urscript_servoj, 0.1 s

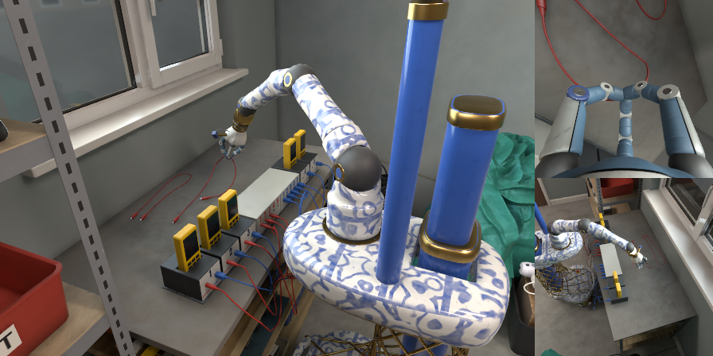R joints 42 58 16 66 0 35 30, 666 -333 873, 44 -3 -90, 36 -91 21, 0, tips 0 -7 133, 7 2 134, -6 7 134. Torso joints 528. Base. Camera -129 816 1501, 42 -78 -47, -89 -46 -4
servoj([0.7299, 1.0045, 0.2811, 1.1559, -0.0054, 0.6043, 0.5293])
rq_move(255)
set_thumb([0.000, -0.007, 0.133])
set_index([0.007, 0.002, 0.134])
set_middle([-0.006, 0.007, 0.134])
set_torso([0.528])
set_base([0.000, 0.000, 0.0000])

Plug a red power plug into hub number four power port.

servoj([0.7566, 1.0914, 0.2815, 1.0914, 0.0008, 0.5699, 0.4987])
rq_move(254)
set_thumb([0.000, 0.005, 0.124])
set_index([-0.010, -0.006, 0.120])
set_middle([0.009, -0.005, 0.119])
set_base([0.000, 0.000, -0.0002])
